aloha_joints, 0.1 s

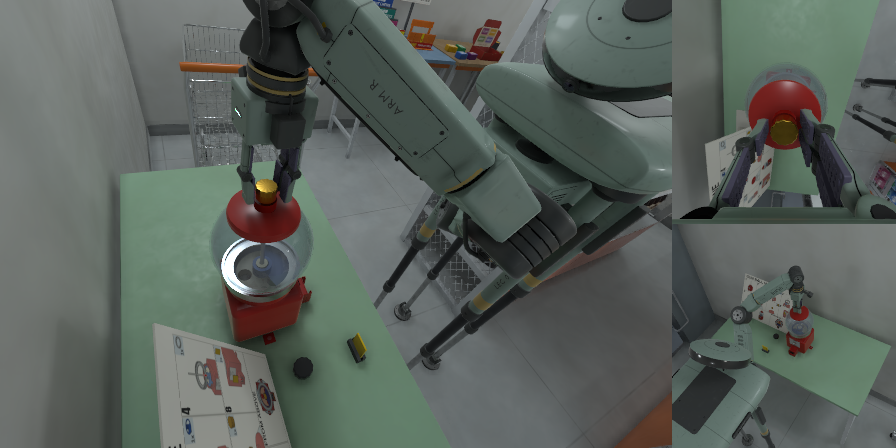R joints -44 124 69 75 60 114 37, 711 -29 1166, 3 -2 -100, -99 -13 -2, 39. Torso joints 607. Base. Camera 813 292 1462, -42 -56 -72, -89 40 21
[-0.761, 2.162, 1.197, 1.305, 1.042, 1.992, 0.654, 0.33, 0.607, 0.000, 0.000, 0.000]

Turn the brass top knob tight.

[-0.768, 2.170, 1.202, 1.307, 1.034, 1.982, 0.135, 0.33, 0.606, 0.000, 0.000, 0.000]
